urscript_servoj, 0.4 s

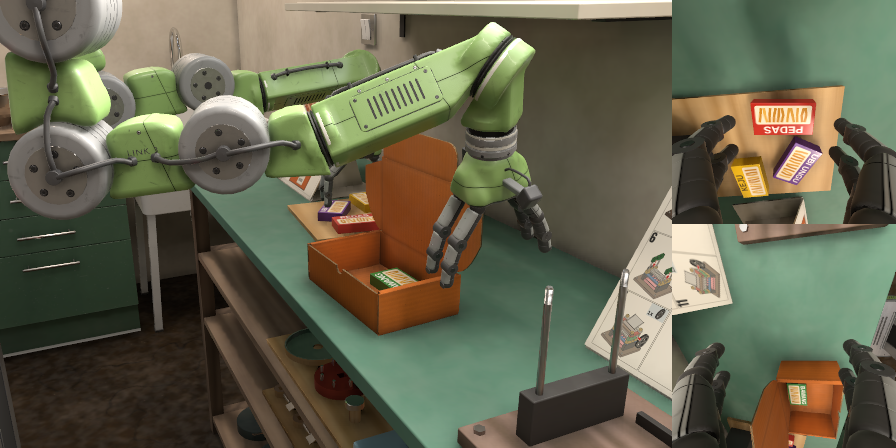R joints 18 -3 87 27 60 -131 -145, 563 -301 150, 17 16 -97, -99 4 -16, 126, tips 18 -74 147, 18 74 146, -18 74 147, -18 -74 146. L joints 1 20 65 11 34 -117 27, 622 231 80, 1 10 -99, -98 20 1, 110, tips 19 63 146, 18 -62 147, -18 -63 147, -18 63 147. Torso joints 744. Base. Camera 62 -959 470, 38 87 -32, 92 -40 -1
servoj([0.3162, -0.0546, 1.5179, 0.4775, 1.0488, -2.2927, -2.5350]) # right
rq_move(0) # right
set_thumb([0.018, -0.074, 0.147]) # right
set_index([0.018, 0.074, 0.146]) # right
set_middle([-0.018, 0.074, 0.147]) # right
set_ring([-0.018, -0.074, 0.146]) # right
servoj([0.0149, 0.3539, 1.1386, 0.1877, 0.5870, -2.0489, 0.4645]) # left
rq_move(33) # left
set_thumb([0.019, 0.063, 0.146]) # left
set_index([0.018, -0.062, 0.147]) # left
set_middle([-0.018, -0.063, 0.147]) # left
set_ring([-0.018, 0.063, 0.147]) # left
set_torso([0.744])
set_base([0.000, 0.000, 0.0000])

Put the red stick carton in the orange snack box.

servoj([0.3162, -0.0519, 1.5163, 0.4753, 1.0495, -2.2931, -2.5347]) # right
set_ring([-0.018, -0.074, 0.147]) # right
servoj([0.0163, 0.3492, 1.1295, 0.1953, 0.5757, -2.0271, 0.4703]) # left
rq_move(32) # left
set_index([0.018, -0.063, 0.147]) # left
set_ring([-0.018, 0.064, 0.147]) # left
